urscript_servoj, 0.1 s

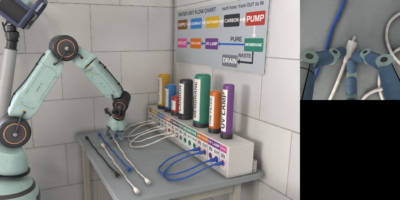R joints -5 16 113 45 47 -23, 420 167 30, -1 53 -85, 99 -9 -7, 6, tips 0 -15 144, 5 8 143, -5 7 141. Torso joints 128. Base. Camera 4 -1270 523, 39 90 -20, 92 -39 0
servoj([-0.0800, 0.2813, 1.9644, 0.7778, 0.8177, -0.3935])
rq_move(245)
set_thumb([0.000, -0.015, 0.144])
set_index([0.005, 0.008, 0.143])
set_middle([-0.005, 0.007, 0.141])
set_torso([0.128])
set_base([0.000, 0.000, 0.0000])

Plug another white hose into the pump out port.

servoj([-0.0760, 0.1944, 1.9743, 0.7742, 0.7821, -0.1707])
rq_move(211)
set_thumb([0.000, 0.011, 0.128])
set_index([-0.020, -0.011, 0.118])
set_middle([0.017, -0.010, 0.121])
set_base([0.000, 0.000, 0.0001])
